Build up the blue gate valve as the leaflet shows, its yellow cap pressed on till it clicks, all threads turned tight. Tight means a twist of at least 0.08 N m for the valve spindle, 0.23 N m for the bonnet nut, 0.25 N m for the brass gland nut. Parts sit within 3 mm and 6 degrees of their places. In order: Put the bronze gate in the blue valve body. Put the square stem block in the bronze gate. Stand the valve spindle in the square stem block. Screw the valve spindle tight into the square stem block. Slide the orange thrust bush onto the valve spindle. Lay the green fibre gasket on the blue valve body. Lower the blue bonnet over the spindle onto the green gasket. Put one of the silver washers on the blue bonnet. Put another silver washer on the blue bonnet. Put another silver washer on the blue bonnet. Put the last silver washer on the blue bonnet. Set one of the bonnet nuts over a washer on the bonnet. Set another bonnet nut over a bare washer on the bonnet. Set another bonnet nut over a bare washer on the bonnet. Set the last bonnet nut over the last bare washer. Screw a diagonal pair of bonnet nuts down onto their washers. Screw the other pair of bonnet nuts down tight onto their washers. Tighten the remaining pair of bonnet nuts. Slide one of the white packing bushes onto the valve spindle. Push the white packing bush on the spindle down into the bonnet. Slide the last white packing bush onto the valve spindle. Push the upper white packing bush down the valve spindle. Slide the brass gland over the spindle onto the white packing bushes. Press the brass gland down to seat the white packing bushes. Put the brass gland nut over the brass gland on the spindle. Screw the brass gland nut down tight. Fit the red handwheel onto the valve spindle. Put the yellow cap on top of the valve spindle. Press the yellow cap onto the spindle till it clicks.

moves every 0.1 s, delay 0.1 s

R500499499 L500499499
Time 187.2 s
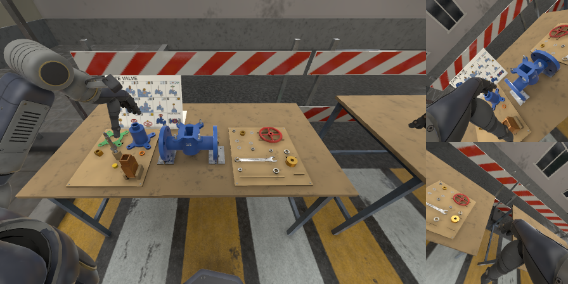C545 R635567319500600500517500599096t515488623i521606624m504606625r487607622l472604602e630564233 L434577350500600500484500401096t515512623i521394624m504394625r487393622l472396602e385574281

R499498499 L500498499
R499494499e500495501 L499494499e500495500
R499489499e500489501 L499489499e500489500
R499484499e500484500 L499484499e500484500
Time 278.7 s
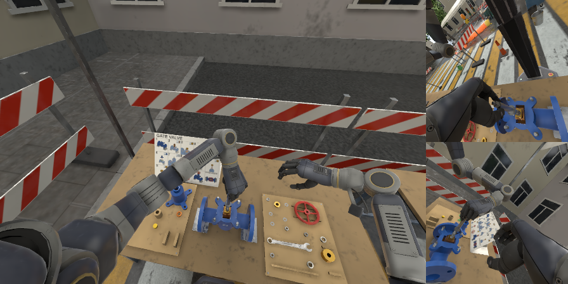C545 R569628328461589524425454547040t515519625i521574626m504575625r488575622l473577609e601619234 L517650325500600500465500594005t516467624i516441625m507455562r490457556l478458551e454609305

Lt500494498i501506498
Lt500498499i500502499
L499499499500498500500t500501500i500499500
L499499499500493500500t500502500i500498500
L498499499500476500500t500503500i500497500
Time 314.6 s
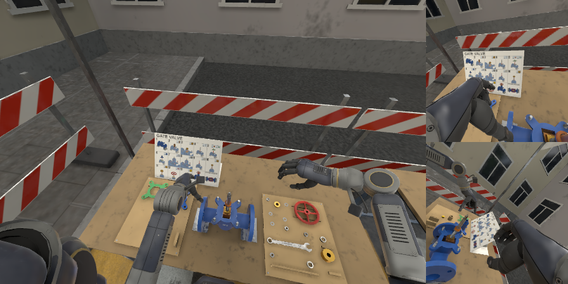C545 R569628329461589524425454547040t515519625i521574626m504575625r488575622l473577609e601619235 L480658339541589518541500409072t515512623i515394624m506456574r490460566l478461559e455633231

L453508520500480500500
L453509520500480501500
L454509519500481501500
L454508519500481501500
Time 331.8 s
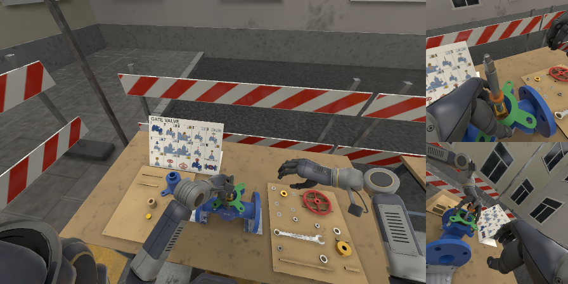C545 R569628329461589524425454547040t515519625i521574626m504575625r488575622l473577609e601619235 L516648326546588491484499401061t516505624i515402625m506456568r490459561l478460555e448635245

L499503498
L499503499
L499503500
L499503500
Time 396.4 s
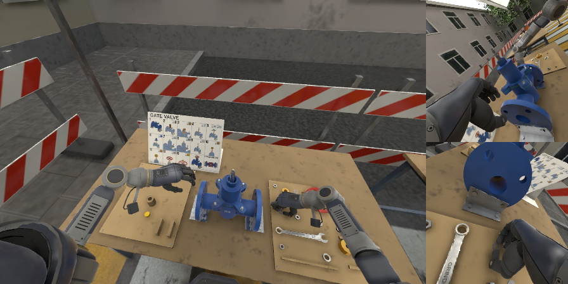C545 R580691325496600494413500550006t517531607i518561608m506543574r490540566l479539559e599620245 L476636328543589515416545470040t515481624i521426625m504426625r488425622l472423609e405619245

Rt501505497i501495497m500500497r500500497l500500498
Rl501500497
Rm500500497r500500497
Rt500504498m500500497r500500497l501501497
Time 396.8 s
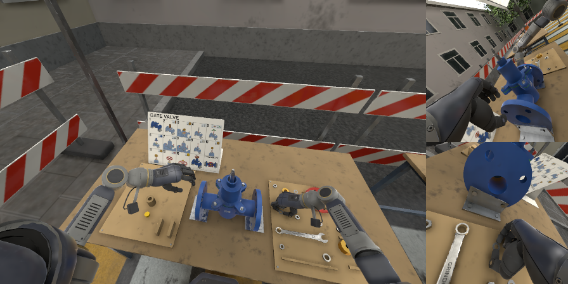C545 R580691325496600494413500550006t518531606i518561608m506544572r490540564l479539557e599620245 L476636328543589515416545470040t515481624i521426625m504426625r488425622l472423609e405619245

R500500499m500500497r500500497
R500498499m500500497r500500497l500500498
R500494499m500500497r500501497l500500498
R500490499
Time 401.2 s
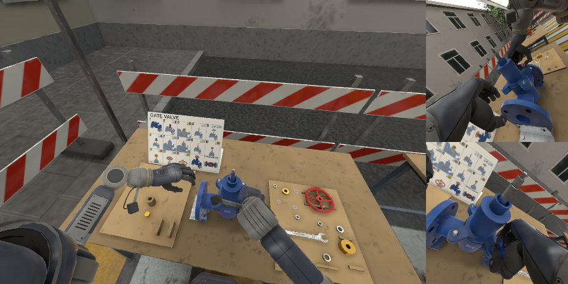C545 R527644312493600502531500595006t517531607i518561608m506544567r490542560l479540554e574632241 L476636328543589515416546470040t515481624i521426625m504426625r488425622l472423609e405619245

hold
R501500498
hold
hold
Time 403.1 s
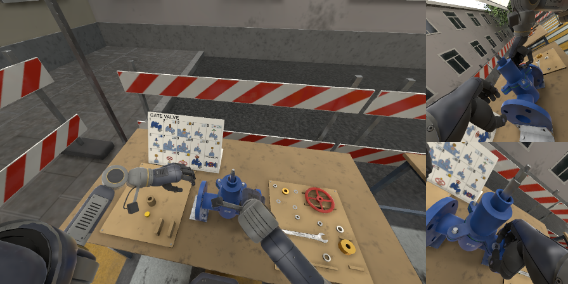C545 R528646311493600502531500595006t517531606i518561607m506544567r490542560l479540554e575632238 L476636328543589515416546470040t515481624i521426625m504426625r488425622l472423609e405619245

Ri500496499
R500500500t500503498i501495498m500501498r500501498l500501499
Rm500501498r500501498l500501498
Rt500504498i501494498m500501498r500501498
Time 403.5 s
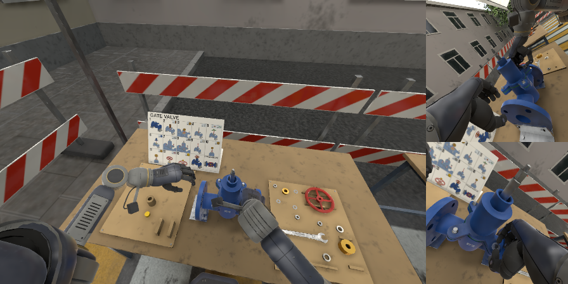C545 R528646311493600502531500595006t518531606i518561608m506544565r490542558l479541553e575632238 L476636328543589515416545470040t515481624i521426625m504426625r488425622l472423609e405619246

Rt500503498i501496498
R500502500t500501499i500499499m500500501r500500501l500500501
R500503500t500499500i500501500
R500503500t500497500i500502500
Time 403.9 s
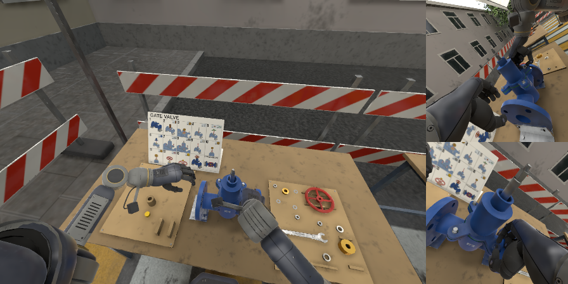C545 R528647311493600502531500595007t518531606i518561608m506545565r490543558l478541552e575632238 L476636328543589515416545470040t515481624i521426625m504426625r488425622l472423609e405619246

Rt500496501i500504500
R501501499t500495500i499506500
R501499498t500498500m500499504r500500502l501498503
R500493498m500499505
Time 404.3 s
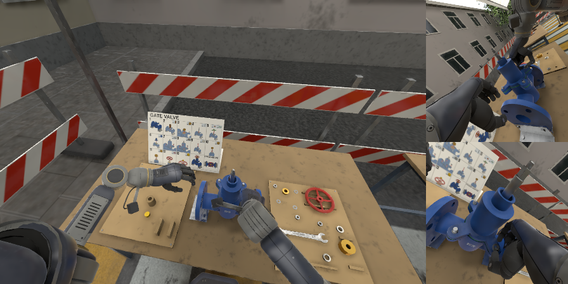C545 R528647311493600502531500595014t518526607i517566608m506545565r490543559l478541553e575632237 L476636328543589515416545470040t515481624i521426625m504426625r488425622l472423609e405619245

R500488499m500500506r500497504l500499502
R500486499m500500505r500498504l500500502
R501487499r500500502
R501491499r500500502l500500502
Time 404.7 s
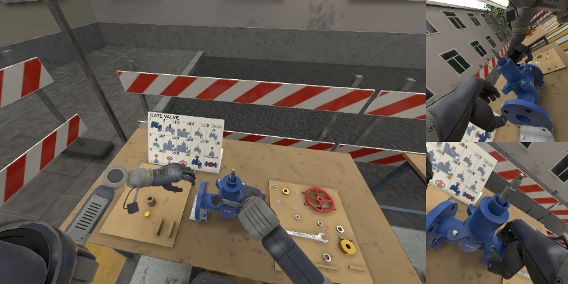C545 R528642311493600502531500595014t518527606i517568608m506544573r490540563l478539556e574632240 L476636328543589515416546470040t515481624i521426625m504426625r488425622l472423609e405619245

Rr500500502l500500502
R500498499m500500501
Rr500500502
Rl501500501
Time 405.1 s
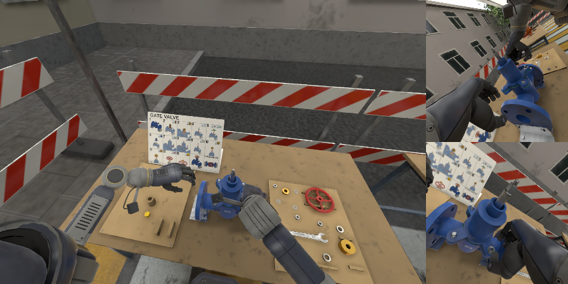C545 R528641311493600502531500595014t518527606i517568608m506544574r490541565l478539559e574632243 L476636328543589515416546470040t515481624i521426625m504426625r488425622l472423609e405619245

hold
hold
R510500504500494500500t499498500i500501500
R521500510500487500500e514498486
R532500515500480501500e525494484
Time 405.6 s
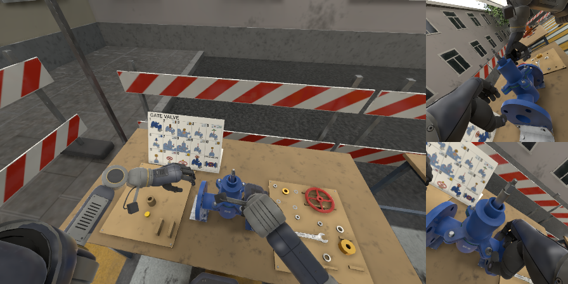C545 R531641313493600501525500597015t517526606i517568608m506544574r490541566l479539559e575632241 L476636328543589515416546470040t515481624i521426625m504426625r488425622l472423609e405619245

R540502519500475501500e534489486
R545507521500472501500e540484489
R545512522500471502500
R544517522500472502500
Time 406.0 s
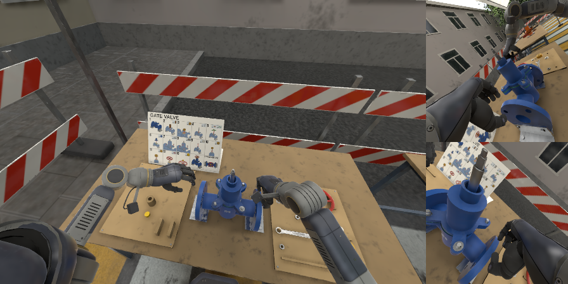C545 R548643322492600498486501599016t517525606i517569608m506544574r490541566l479539559e589627236 L475636328543589515416546470040t515481624i521426625m504426625r488425622l472423609e405619245

R542522521500473502500
R538528519500475502500
R535532518500477502500
R533534517501478501500
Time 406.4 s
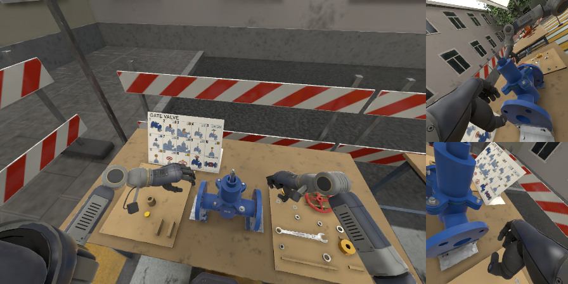C545 R566655331491599493449501586016t517525606i517569608m506544574r490541566l479539559e603618238 L475636328543589515416545470040t515481624i521426625m504426625r488425622l472423609e405619245

R530537515501479501500
R525540512500483500500
R519542509500488500500
R511537505500493500500
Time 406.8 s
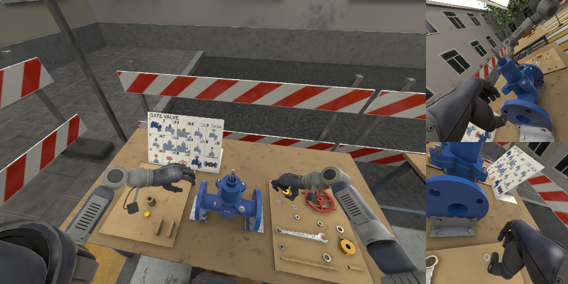C545 R579672337492599491427500568016t517525606i517569608m506544574r490541566l479539559e605613249 L475636328543589515416545470040t515481624i521426625m504426625r488425622l472423609e405619245

R505528501500497500500
R502517499501499499500
R500508499
hold
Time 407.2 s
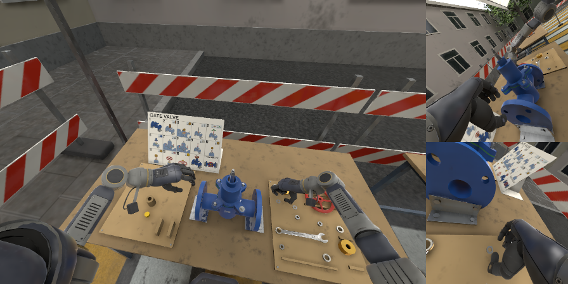C545 R581683338492599491424500564016t517525606i517569608m506544574r490541566l479539559e601614255 L475636328543589515416545470040t515481624i521426625m504426625r488425622l472423609e405619245

R500500499500500500500
hold
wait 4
R499499499
hold
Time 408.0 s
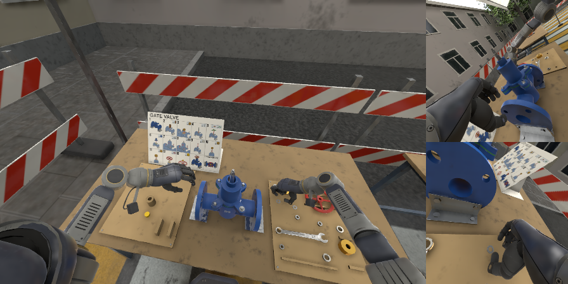C545 R581683339492599491424500564016t517525606i517569608m506544574r490541566l479539559e601614255 L475636328543589515416545470040t515481624i521426625m504426625r488425622l472423609e405619245

hold
hold
R499509498e500499503
R498517497
R499515497
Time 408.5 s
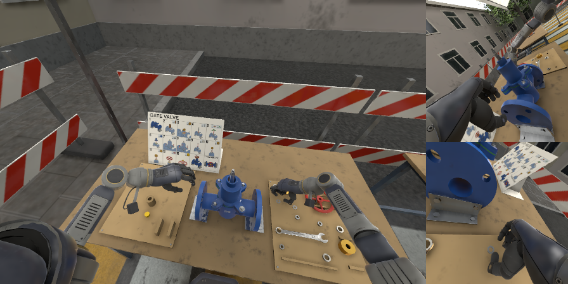C545 R581685338492599491424500564016t517525606i517569608m506544574r490541566l479539559e601614255 L475636328543589515416545470040t515481624i521426625m504426625r488425622l472423609e405619245

R499511498
R500507499
R500505500
hold
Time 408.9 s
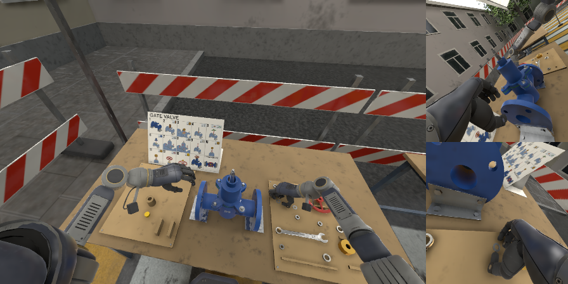C545 R580690338492599491424500564016t517525606i517569608m506544574r490541566l479539559e599615256 L475636328543589515416545470040t515481624i521426625m504426625r488425622l472423609e405619245

R500501499
hold
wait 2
Rt500505500i500495500
Rt501505500
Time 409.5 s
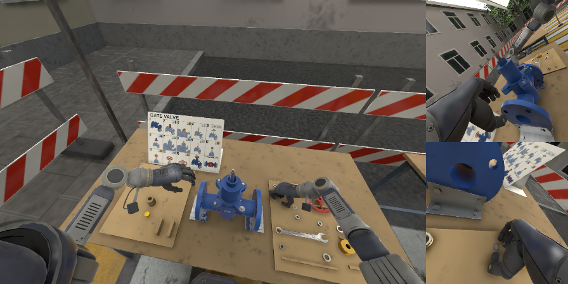C545 R581691338492599491424500564016t517525606i517568608m506544574r490541566l479539559e599615257 L475636328543589515416545470040t515481624i521426625m504426625r488425622l472423609e405619245

hold
Ri500495500
Rt500502500
Rt500502500i501495500
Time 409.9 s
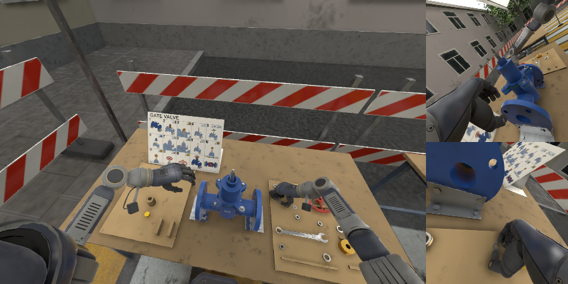C545 R581691338492599491424500564009t518529606i518562607m506544574r490541566l479539559e599615256 L475636328543589515416545470040t515481624i521426625m504426625r488425622l472423609e405619245

Rt500503500i501495500
Ri500498501
Rt500501499i500499499m500500499r500500499
Rt500504498i500497498m500500497r500500497l500500498
Rt500504498i501495497
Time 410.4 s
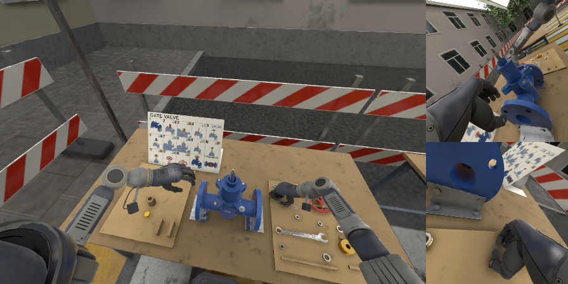C545 R581691338492599491424500564006t518531606i518560608m506544574r490541566l479539559e599615257 L475636328543589515416545470040t515481624i521426625m504426625r488425622l472423609e405619245

Rt500505498i501494498m500500497r500500497l501500497
Rm500500497r500500497
Rm500500497l501500498
R499500499m500500497r500500497l500500498
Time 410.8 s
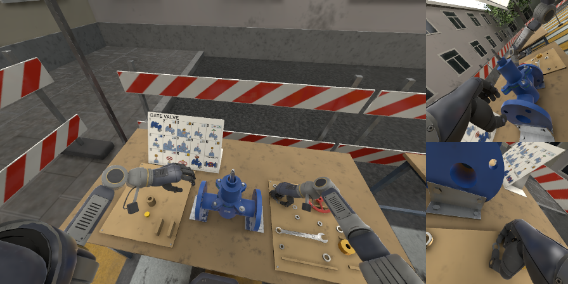C545 R581691338492599491424500565006t518531606i518561608m506544570r490541562l479539556e599615257 L475636328543589515416545470040t515481624i521426625m504426625r488425622l472423609e405619245

R499498499
R499494499i501494497m500500497r500500497l500500498
R500490499t500503498i501495497m500500497l500501498
R501487499t500501499i501497498r499501498
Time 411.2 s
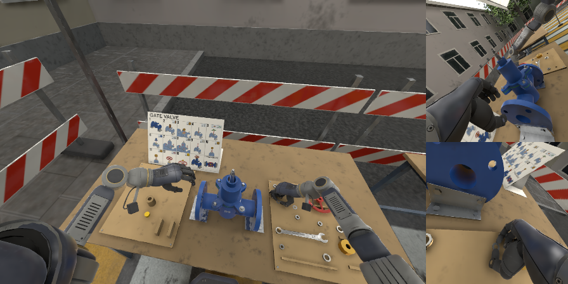C545 R580690338492599491424500564006t518532607i518560608m507544567r491540560l479539554e599615256 L475636328543589515416545470040t515481624i521426625m504426625r488425622l472423609e405619245

R500484499m500501500r499502500l500501500
R500483499m500500502
R500485499r500500501l500500501
R500489499
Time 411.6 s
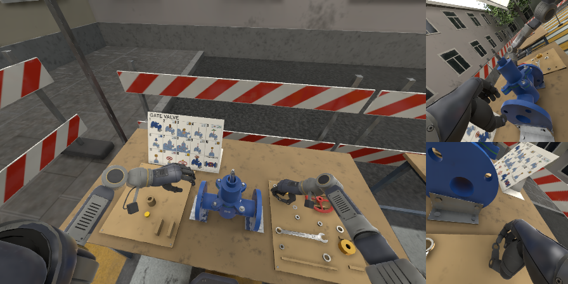C545 R580683338492599491424500564006t518531607i519560608m507545566r490542559l479541553e601614254 L475636328543589515416545470040t515481624i521426625m504426625r488425622l472423609e405619245

hold
hold
hold
R499499499
hold
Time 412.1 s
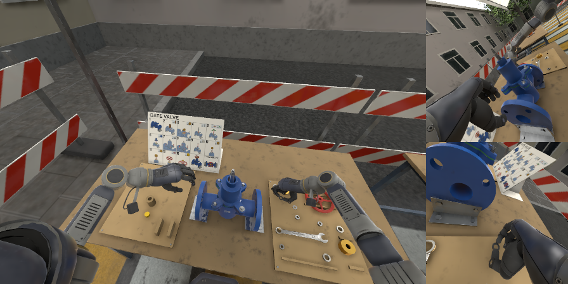C545 R580680338492599491424500564006t518531607i519560608m507544567r490541559l478541554e602614253 L475636328543589515416545470040t515481624i521426625m504426625r488425622l472423609e405619245

hold
hold
R494491499500501500500
R488482499500503500500e505498494
R482473498500506500500
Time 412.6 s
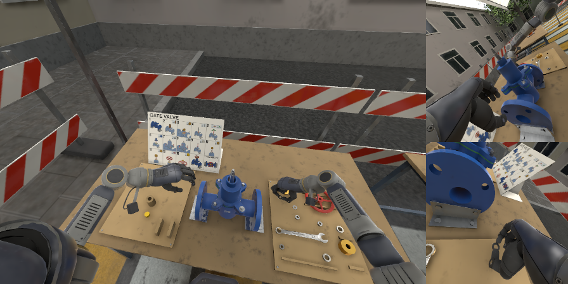C545 R578678338492599491424500565006t518531607i519560608m507544567r490541559l478541554e602614253 L475636328543589515416545470040t515481624i521426625m504426625r488425622l472423609e405619245

R477466498500508500500
R473462498500508500500t500502498i500497499m500500501r500500501l501500501
R471460498500508500500i500496499
R471460498500509500500t500503498i500496498m500500499r500501499l501500500e505495500
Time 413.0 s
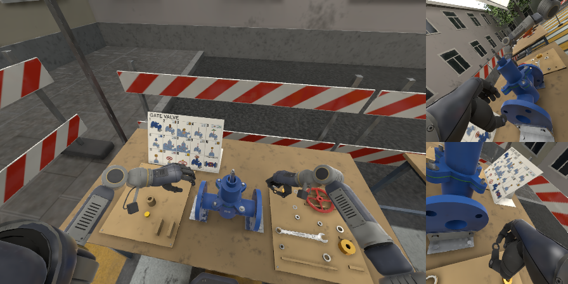C545 R570665338491599492431500573006t518531607i519560608m507544567r490541559l478541554e604614249 L475636328543589515416545470040t515481624i521426625m504426625r488425622l472423609e405619245

R469462498500510501500i501495497m500500498l500501498e504494504
R465467498500511501500t500504498i501494497m500500497r500501497
R460474497499512500500l500501498
R456481497499514500500m500501498r500501498
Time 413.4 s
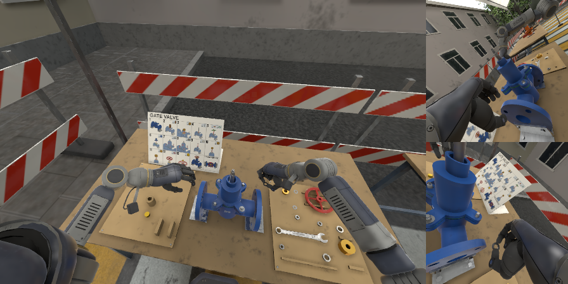C545 R553647337490599493445500583006t518532607i518561608m507544565r490542558l478541552e605613250 L475636328543589515416545470040t515481624i521426625m504426625r488425622l472423609e405619245

R456487497500514500500m500501498l500500499
R463491497500512501500
R472495498500509501500
R483500498500506500500
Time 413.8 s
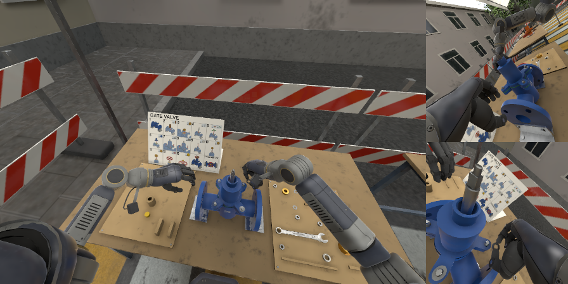C545 R536642336489599495462500592006t518532607i518561608m507545563r490543556l478542551e600615256 L476636328543589515416545470040t515481624i521426625m504426625r488425622l472423609e405619245

R491505498t499502498i501496498m500500501e497502503
R496506498t499501499m500499502r500499501l501499501
R500504499m500499503r500499502l501499502
Rm500499503r500499503
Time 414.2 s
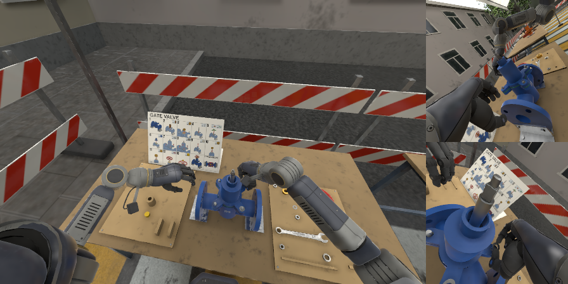C545 R532644336489599495465501594006t518532607i518561608m507544564r490542557l478541552e598616258 L475636328543589515416545470040t515481624i521426625m504426625r488425622l472423609e405619245

Rl500500502
R500500499
R500500499500501500500
hold
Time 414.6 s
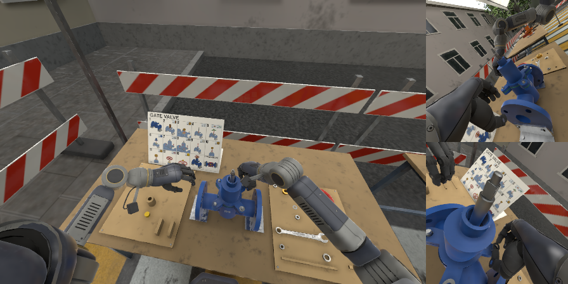C545 R532644336489599495465500594006t518531607i518560608m507544567r490542560l478541554e597616258 L475636328543589515416545470040t515481624i521426625m504426625r488425622l472423609e405619245

hold
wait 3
R501501499
R501502499
R500502499
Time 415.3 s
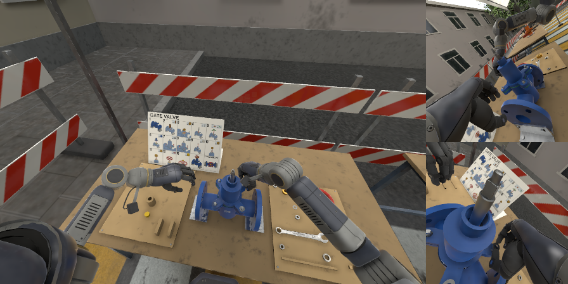C545 R532644336489599495466501594006t518531607i518560608m507544567r490542560l478541554e597616258 L475636328543589515416545470040t515481624i521426625m504426625r488425622l472423609e405619245

R500502499
R500502499
R501502499
R500502499
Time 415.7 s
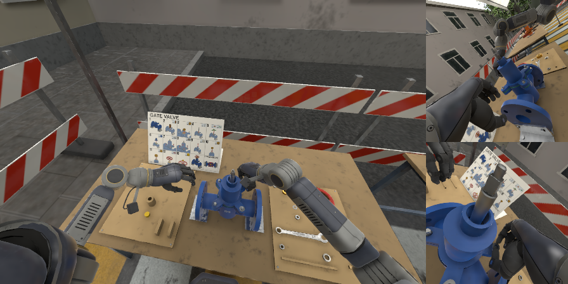C545 R532645336489599495466500594006t518531607i518560608m507544567r490542560l478541554e597617257 L475636328543589515416545470040t515481624i521426625m504426625r488425622l472423609e405619245

R500502499
hold
hold
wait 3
R500501499t500501499i500499499
